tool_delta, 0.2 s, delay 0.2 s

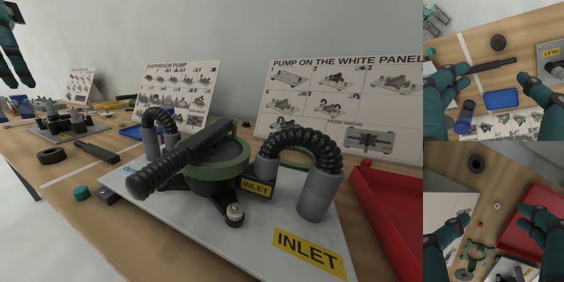R 535 1 239, 1 100 1, -1 1 -100, 65, tips 0 -42 145, 12 41 147, -12 41 146. L -408 8 333, 1 100 0, -70 0 71, 65, tips 0 42 145, 12 -41 147, -12 -41 147. Base. Head 0 25. Camera 212, 0 42 91, 100 0 0

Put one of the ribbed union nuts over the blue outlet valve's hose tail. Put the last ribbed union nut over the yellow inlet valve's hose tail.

R518489511500500499501t500501500i500500500m500499500 L506505523500500500501t500500500i500501500m500500500 B500500500 E501500
